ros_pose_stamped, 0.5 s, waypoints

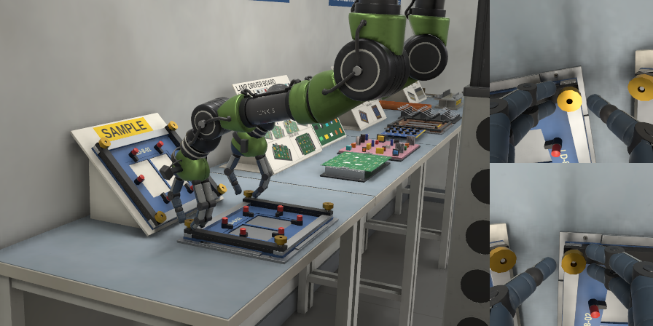R 465 -118 44, 0 0 -100, -99 -15 0, 31, tips 0 -25 146, 12 23 147, -12 24 147. L 464 159 43, 0 0 -100, 96 -27 0, 32, tips 0 25 146, 12 -24 146, -12 -24 147. Base. Camera -228 1308 468, 43 -88 -22, -89 -45 3
right_pose: {position: {x: 0.4648, y: -0.1181, z: 0.0439}, orientation: {x: 0.757, y: -0.653, z: 0.000, w: 0.001}}
right_gripper: {position: 0.0311}
right_thumb: {thumb_x: 0.0000, thumb_y: -0.0247, thumb_z: 0.1457}
right_index: {index_x: 0.0115, index_y: 0.0233, index_z: 0.1469}
right_middle: {middle_x: -0.0115, middle_y: 0.0235, middle_z: 0.1469}
left_pose: {position: {x: 0.4642, y: 0.1585, z: 0.0431}, orientation: {x: -0.796, y: -0.605, z: 0.000, w: 0.001}}
left_gripper: {position: 0.0316}
left_thumb: {thumb_x: 0.0000, thumb_y: 0.0249, thumb_z: 0.1456}
left_index: {index_x: 0.0115, index_y: -0.0241, index_z: 0.1464}
left_middle: {middle_x: -0.0115, middle_y: -0.0236, middle_z: 0.1471}
base: {forward: 0.0000, left: 0.0000, turn_left: 0.000}

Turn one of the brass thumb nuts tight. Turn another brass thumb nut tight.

right_pose: {position: {x: 0.4644, y: -0.1182, z: 0.0411}, orientation: {x: 0.757, y: -0.654, z: 0.002, w: -0.001}}
right_gripper: {position: 0.0242}
right_thumb: {thumb_x: 0.0000, thumb_y: -0.0197, thumb_z: 0.1457}
right_index: {index_x: 0.0115, index_y: 0.0173, index_z: 0.1469}
right_middle: {middle_x: -0.0115, middle_y: 0.0175, middle_z: 0.1469}
left_pose: {position: {x: 0.4643, y: 0.1584, z: 0.0411}, orientation: {x: -0.795, y: -0.607, z: 0.001, w: 0.001}}
left_gripper: {position: 0.0251}
left_thumb: {thumb_x: 0.0000, thumb_y: 0.0199, thumb_z: 0.1456}
left_index: {index_x: 0.0115, index_y: -0.0191, index_z: 0.1464}
left_middle: {middle_x: -0.0115, middle_y: -0.0176, middle_z: 0.1471}
base: {forward: 0.0000, left: 0.0001, turn_left: 0.000}
